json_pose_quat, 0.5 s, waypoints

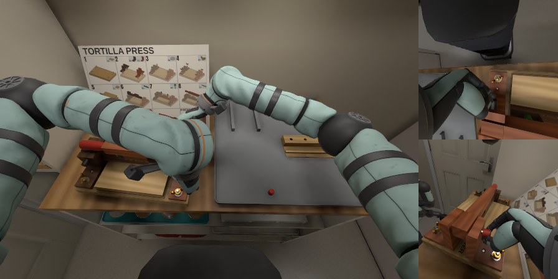R 441 75 104, -53 9 -84, 17 98 0, 0, tips 6 35 101, 14 44 104, 6 38 53. L 332 84 116, 57 47 -68, 45 51 73, 0, tips 17 -37 68, 15 -41 105, 5 -37 62. Base. Camera 146 1 504, 61 1 -79, 1 -100 0
{"right": {"position": [0.441, 0.075, 0.104], "rotation": [0.279, -0.084, -0.956, -0.023], "gripper": 0.000, "thumb": [0.006, 0.035, 0.101], "index": [0.014, 0.044, 0.104], "middle": [0.006, 0.038, 0.053]}, "left": {"position": [0.332, 0.084, 0.116], "rotation": [0.189, 0.346, 0.848, 0.353], "gripper": 0.000, "thumb": [0.017, -0.037, 0.068], "index": [0.015, -0.041, 0.105], "middle": [0.005, -0.037, 0.062]}, "base": [0.000, 0.000, 0.000]}

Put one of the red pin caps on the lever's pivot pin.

{"right": {"position": [0.442, 0.076, 0.108], "rotation": [0.278, -0.082, -0.957, -0.021], "gripper": 0.002, "thumb": [0.008, 0.027, 0.102], "index": [0.013, 0.053, 0.104], "middle": [0.006, 0.037, 0.055]}, "left": {"rotation": [0.184, 0.341, 0.851, 0.354], "index": [0.015, -0.040, 0.105]}}
